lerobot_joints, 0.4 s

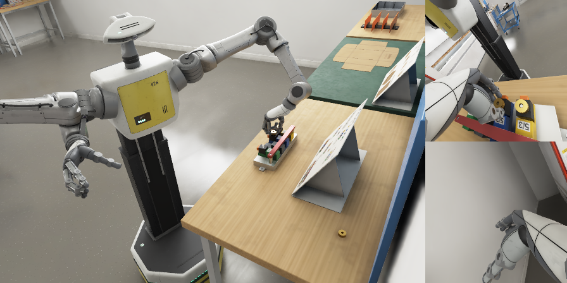R joints -48 114 63 144 -152 70 -11, 529 -323 427, 85 42 -31, 48 -86 17, 104, tips 9 -10 133, 25 112 135, 7 113 135, -11 113 131. L joints 75 99 -117 98 -43 70 40, 353 484 94, -1 0 -100, 57 82 0, 22, tips 15 -31 135, 26 -69 135, 7 -69 135, -11 -43 71. Torso joints 801. Base. Camera 1237 -404 935, -70 43 -57, 59 80 -11
{"right_j1.pos": -48.0, "right_j2.pos": 114.4, "right_j3.pos": 63.4, "right_j4.pos": 144.1, "right_j5.pos": -151.5, "right_j6.pos": 70.0, "right_j7.pos": -11.0, "right_grip.pos": 100, "right_thumb_x.pos": 8.8, "right_thumb_y.pos": -10.0, "right_thumb_z.pos": 133.1, "right_index_x.pos": 24.9, "right_index_y.pos": 112.2, "right_index_z.pos": 134.9, "right_middle_x.pos": 6.5, "right_middle_y.pos": 112.7, "right_middle_z.pos": 135.3, "right_ring_x.pos": -11.4, "right_ring_y.pos": 113.1, "right_ring_z.pos": 131.3, "left_j1.pos": 74.5, "left_j2.pos": 99.3, "left_j3.pos": -116.9, "left_j4.pos": 97.6, "left_j5.pos": -43.2, "left_j6.pos": 70.0, "left_j7.pos": 40.3, "left_grip.pos": 21, "left_thumb_x.pos": 15.3, "left_thumb_y.pos": -30.8, "left_thumb_z.pos": 134.6, "left_index_x.pos": 26.1, "left_index_y.pos": -68.9, "left_index_z.pos": 135.4, "left_middle_x.pos": 6.6, "left_middle_y.pos": -68.8, "left_middle_z.pos": 135.4, "left_ring_x.pos": -10.7, "left_ring_y.pos": -43.3, "left_ring_z.pos": 70.9, "t1.pos": 801.5, "forward.pos": 0.0, "left.pos": 0.0, "turn_left.pos": 0.0}

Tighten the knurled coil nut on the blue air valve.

{"right_j1.pos": -48.1, "right_j2.pos": 114.6, "right_j3.pos": 63.4, "right_j4.pos": 144.1, "right_j5.pos": -151.6, "right_j6.pos": 70.0, "right_j7.pos": -10.9, "right_grip.pos": 100, "right_thumb_x.pos": 8.8, "right_thumb_y.pos": -9.9, "right_thumb_z.pos": 133.1, "right_index_x.pos": 24.9, "right_index_y.pos": 112.2, "right_index_z.pos": 134.9, "right_middle_x.pos": 6.5, "right_middle_y.pos": 112.7, "right_middle_z.pos": 135.4, "right_ring_x.pos": -11.4, "right_ring_y.pos": 113.0, "right_ring_z.pos": 131.4, "left_j1.pos": 72.7, "left_j2.pos": 101.8, "left_j3.pos": -116.8, "left_j4.pos": 98.7, "left_j5.pos": -38.6, "left_j6.pos": 65.3, "left_j7.pos": 44.2, "left_grip.pos": 3, "left_thumb_x.pos": 17.4, "left_thumb_y.pos": -50.6, "left_thumb_z.pos": 128.0, "left_index_x.pos": 24.4, "left_index_y.pos": -59.1, "left_index_z.pos": 132.0, "left_middle_x.pos": 6.6, "left_middle_y.pos": -59.2, "left_middle_z.pos": 131.6, "left_ring_x.pos": -10.7, "left_ring_y.pos": -43.2, "left_ring_z.pos": 68.0, "t1.pos": 801.5, "forward.pos": 0.0, "left.pos": 0.0, "turn_left.pos": 0.0}
